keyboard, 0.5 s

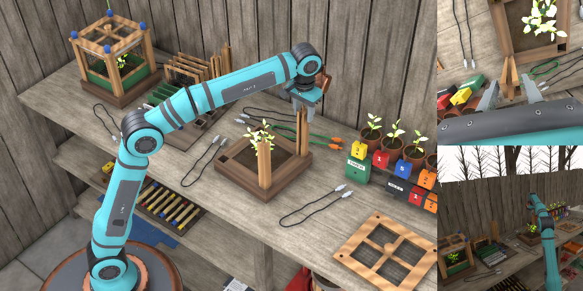R 182 1209 1403, 0 100 0, -71 0 71, 46. Base. Camera 2298, -6 69 73, 100 9 0

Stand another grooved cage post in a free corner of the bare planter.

> a3 r65 w4
